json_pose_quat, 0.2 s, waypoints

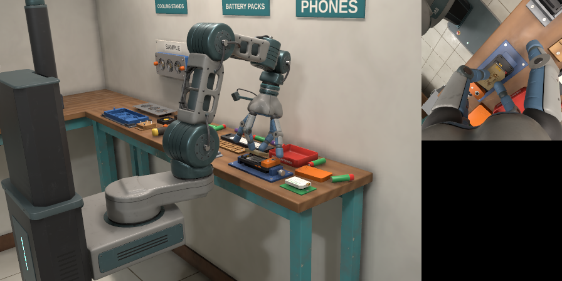R 495 10 873, -31 0 -95, 95 0 -31, 20, tips 0 -19 157, 98 0 155, 0 20 158, -98 0 156. Camera -434 -1061 1347, 55 78 -30, 81 -59 -5
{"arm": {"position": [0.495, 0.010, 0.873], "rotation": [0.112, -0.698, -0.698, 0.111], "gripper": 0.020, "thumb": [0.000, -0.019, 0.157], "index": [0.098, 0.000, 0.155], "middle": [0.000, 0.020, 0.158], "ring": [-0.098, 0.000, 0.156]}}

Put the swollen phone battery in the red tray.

{"arm": {"position": [0.516, 0.004, 0.887], "rotation": [0.106, -0.699, -0.700, 0.104], "gripper": 0.005, "thumb": [0.000, 0.005, 0.143], "index": [0.097, 0.000, 0.156], "middle": [0.000, -0.015, 0.134]}}
